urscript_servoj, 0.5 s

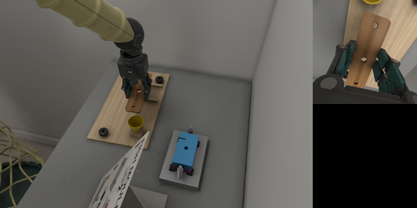R joints 132 7 29 102 145 37 150, 743 -6 90, 5 11 -99, -96 29 -1, 49. Torso joints 615. Camera 772 -684 711, 3 70 -71, 100 -7 -2
servoj([2.3114, 0.1288, 0.5105, 1.7746, 2.5231, 0.6493, 2.6234])
rq_move(143)
set_torso([0.615])

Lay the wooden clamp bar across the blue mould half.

servoj([2.3343, 0.2093, 0.4958, 1.7113, 2.5230, 0.7758, 2.5484])
rq_move(174)
